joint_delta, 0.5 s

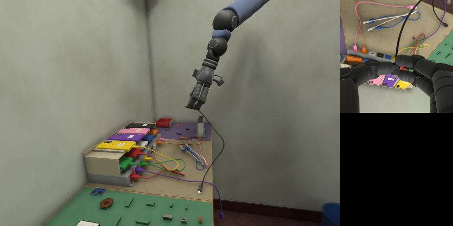R joints 120 38 -134 119 -40 -8 44, 768 -158 1052, 35 21 -91, -51 86 0, 5, tips 0 -17 160, 15 8 162, -15 14 161. Torso joints 788. Base. Camera 495 499 1200, 49 -84 -23, -87 -49 -5

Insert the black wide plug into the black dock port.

R394431481346513547481495t500510494i500491494m500490495 B500500500
